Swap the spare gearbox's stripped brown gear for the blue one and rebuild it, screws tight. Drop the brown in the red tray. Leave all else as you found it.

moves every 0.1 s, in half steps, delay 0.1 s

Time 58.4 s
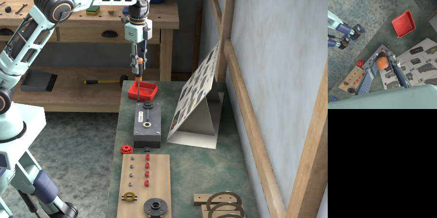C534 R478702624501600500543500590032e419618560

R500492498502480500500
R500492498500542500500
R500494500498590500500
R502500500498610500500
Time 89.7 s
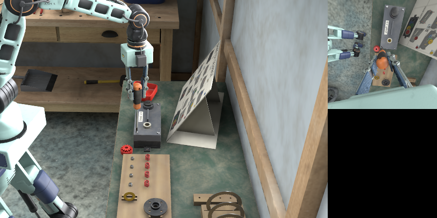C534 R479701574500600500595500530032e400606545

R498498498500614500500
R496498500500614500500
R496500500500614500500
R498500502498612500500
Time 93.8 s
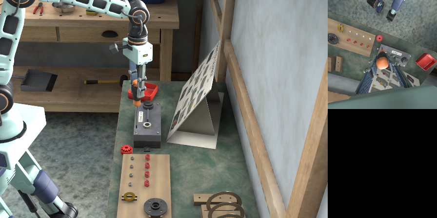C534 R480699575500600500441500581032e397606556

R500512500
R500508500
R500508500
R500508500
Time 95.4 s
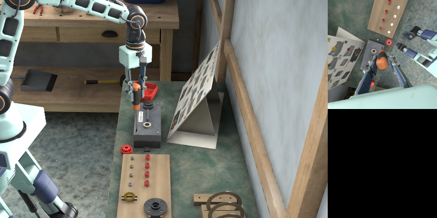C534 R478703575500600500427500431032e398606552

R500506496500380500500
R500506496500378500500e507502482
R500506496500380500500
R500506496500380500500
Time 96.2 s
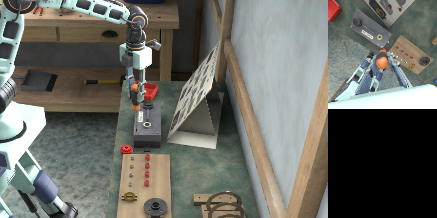C534 R479702574500600500583500444032e399606547

R502508502500380500500
R502506502500378500500
R506506500502380502500
R502506500502380500500
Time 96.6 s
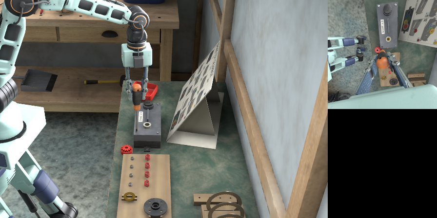C534 R479702574500600499595500531032e401607544

R502506500502386500500
R500508502500430500500
R500508500500474500500
hold
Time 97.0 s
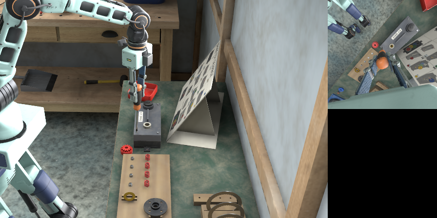C534 R480702575500600500549500587032e403608541

hold
hold
R500498500
R500490500500508500500
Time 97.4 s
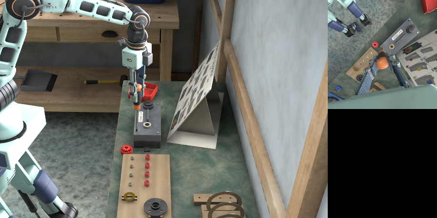C534 R480702575500600500547500588032e402607541

R500490498500548500500
R498494496500590500500
R498500498500608500500
R498500500498612500500
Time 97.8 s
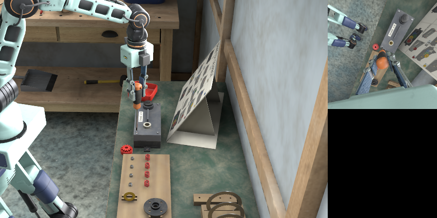C534 R479701574500600500581500558032e401607542

R496498500498614500500
R498498500498612500500
R496500498500614500500
R498500500500612500500
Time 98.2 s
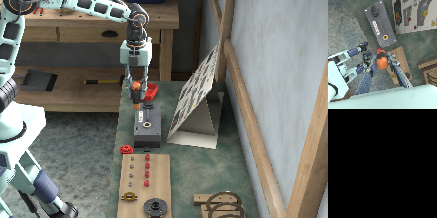C534 R479701574500600500597500477032e399606545

R498500500500612500500
R498498504498614500500
R498500502498612500500
R500500500500612500500
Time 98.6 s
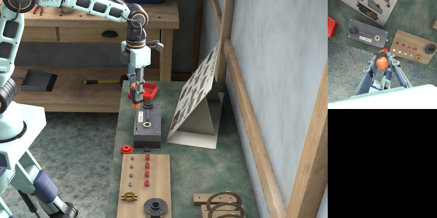C534 R478701575500600500547500411032e398606548

R500500502500614500500
R500500504498616500500
R502500504498614500500
R498500502500612498500
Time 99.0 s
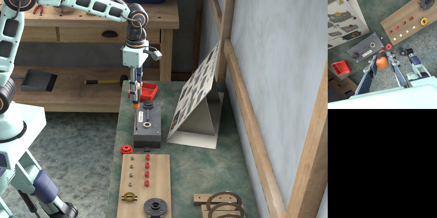C534 R478701575500600500463500407032e398606550

R498500500500612498500
R502498500500614500500
R506500500500614500500
R504502502498612500500
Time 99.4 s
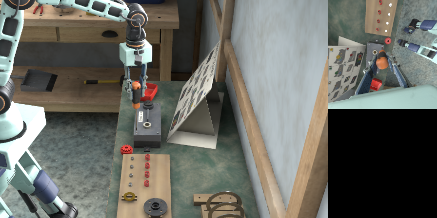C534 R479701575500600500406500467032e397605552

R502502502498612500500
R504500502498606500500
R502500498500568500500
hold
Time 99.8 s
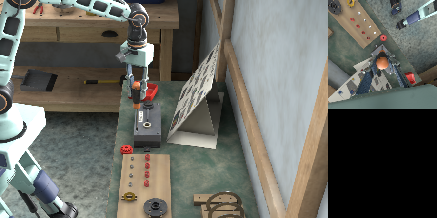C534 R479701576500600500410500543032e398606555

hold
R500500500500500500500
hold
R500498500
R500488500
R500474500500504500500
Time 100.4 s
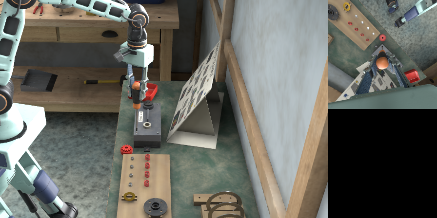C534 R479701575500600500412500547032e398606555

R494456502500526500500
R488446501500548500500
R480456495498558500500
R475474485498556500500
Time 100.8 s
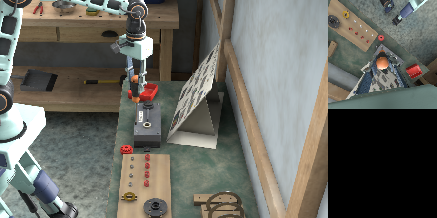C534 R478693575500600500422500563032e394605554

R477490479500534500500
R483498481
R493500488
hold
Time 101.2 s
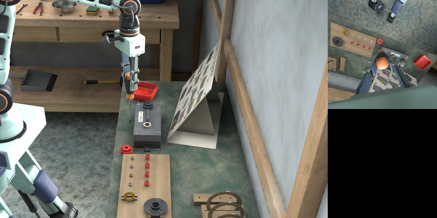C534 R473689572501600500441500581032e389603553

hold
hold
hold
R525514515
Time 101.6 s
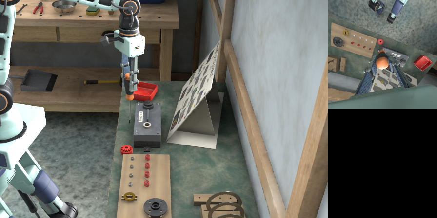C534 R473690571500600500441500581032e389603553

R543528528
R537540522
R512538507
R498528498
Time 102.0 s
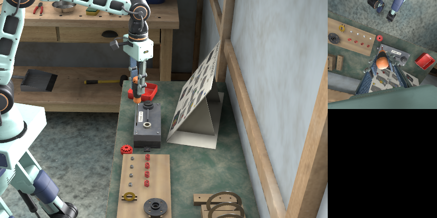C534 R480696575499600500441500581032e396605555

R498522498
R500518500
R500512500
R500508500
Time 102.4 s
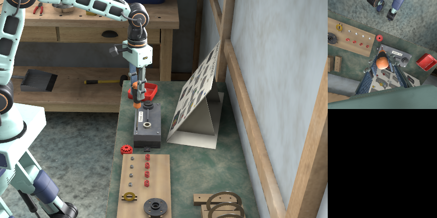C534 R480701575500600500441500581032e397606556

R500508500
R500508500
R500508500500498500500
R500508500500476500500
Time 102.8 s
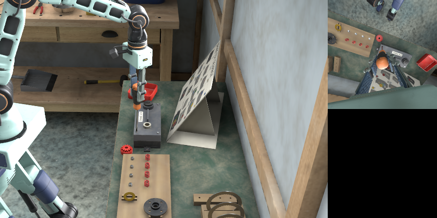C534 R479702575500600500441500580032e398606556

R500508500500450500500
R500508502500418500500
R498508502500392500500
R498508502500382500500
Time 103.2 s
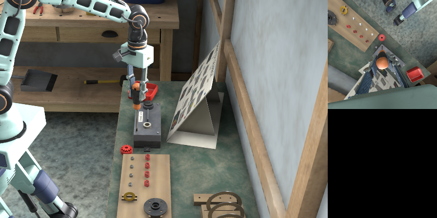C534 R479702576500600500411500545032e398606555

R496506500500382500500
R496506496502380500500
R496506496502378500500
R498506498500380500500
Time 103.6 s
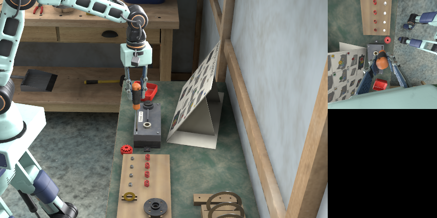C534 R478702575500600501409500459032e398606553

R500506498500380500500
R500506496500380500500
R500506496500380500500
R502506498500380500500
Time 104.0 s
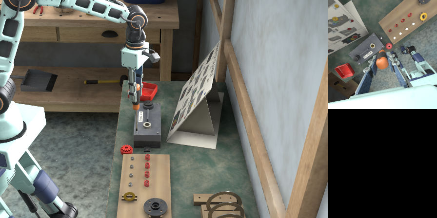C534 R478702575500600500475500403032e398606550

R502506498500380500500e507502482
R502506498500380500500
R504506496502380500500
R504506496502378500500
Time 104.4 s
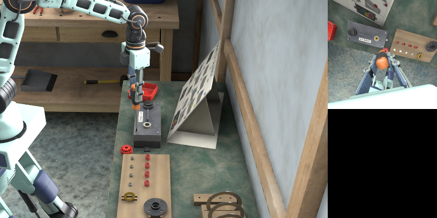C534 R478702574500600500560500420032e399606547

R504506500500380500500
R504506502500382500500
R504506502500380500500
R504506500502380500500
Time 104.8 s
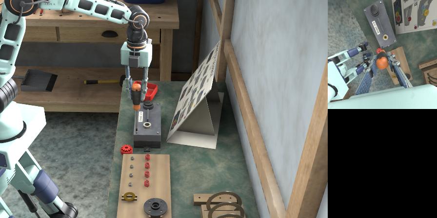C534 R479702574500600500600500497032e400606545

R504506502502380500500
R504506502502382500500
R502506502502388500500
R502506502502428500500
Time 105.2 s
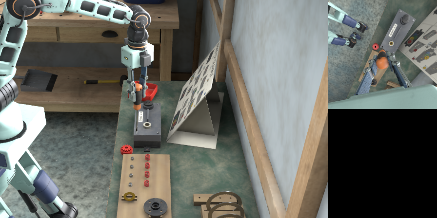C534 R480702575500600500565500576032e402607541

hold
R502506502500496500500
hold
R500504500
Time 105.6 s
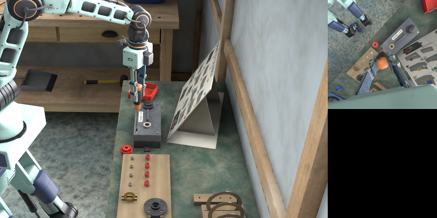C534 R480702575499600499548501588032e403608540

R500498500
R498490500500508498500
R496490498500548498500
R498494496500590500500
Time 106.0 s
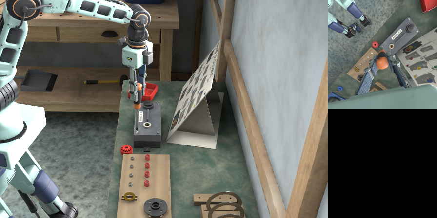C534 R480701575500600500553500585032e402608540

R498498496500610500500
R498500500498614500500
R498500500498612500500
R498500498500612500500
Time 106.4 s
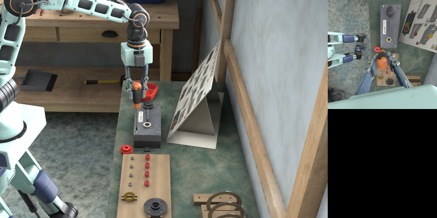C534 R479701574500600500598500519032e400606543

R498500498500612500500
R496498502498614500500
R496498502498614500500
R498500500500614500500
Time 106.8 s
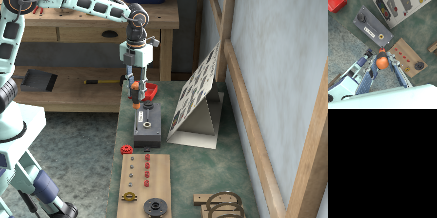C534 R479701574500600500580500439032e399606546

R498500502500614500500
R500500504498614500500
R500500504498614500500
R500500502500614500500
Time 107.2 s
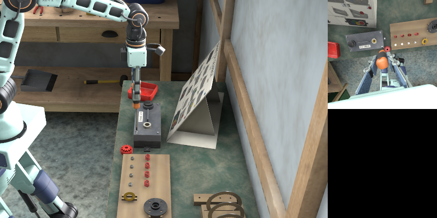C534 R478701575500600500506500400032e398606549

R498498502500614498500
R500500504498612498500
R502500504498614500500
R504500500500614500500
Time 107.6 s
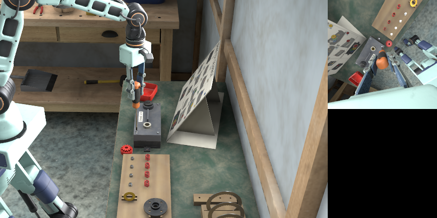C534 R478701576500600500428500431032e397605551

R504500498500612500500
R504500498500612500500
R504502502498614500500
R504502500498604500500
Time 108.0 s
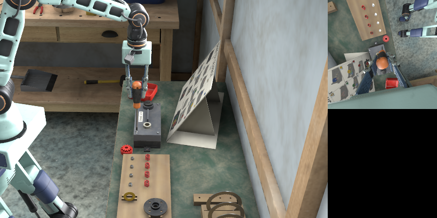C534 R479701575500600500400500508032e398606553

R500500502498568498500
hold
hold
hold
